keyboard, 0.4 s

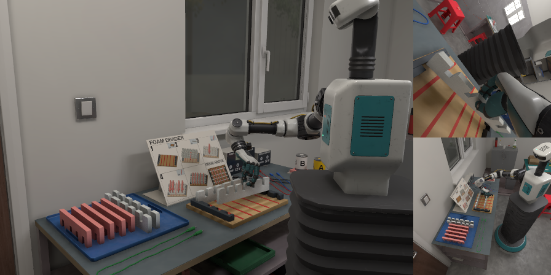R 176 458 1348, -18 93 -32, 74 -8 -66, 9, tips 16 35 124, 21 59 125, 5 58 124, -10 40 67, -21 39 59. Base. Camera 568, 0 19 98, 100 -1 0

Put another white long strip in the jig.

> d2 f10 w2 x9
